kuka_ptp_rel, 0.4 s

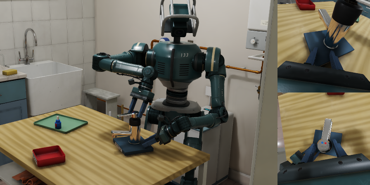R joints 94 26 -94 103 -114 96 108, 502 -105 171, 40 -24 -88, -51 -86 0, 56. L joints 36 10 -35 74 -104 67 -61, 522 -44 36, 7 -84 -53, -100 -9 0, 40. Torso joints 428. Base. Camera 2095 343 753, -93 -25 -28, -27 96 2

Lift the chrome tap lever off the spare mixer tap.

R: PTP_REL {A1 -0.09, A2 -0.01, A3 -0.07, A4 -0.40, A5 -0.13, A6 -0.23, A7 -0.32}
L: PTP_REL {A1 0.14, A2 -0.09, A3 -0.01, A4 -0.24, A5 0.03, A6 0.00, A7 -0.09}
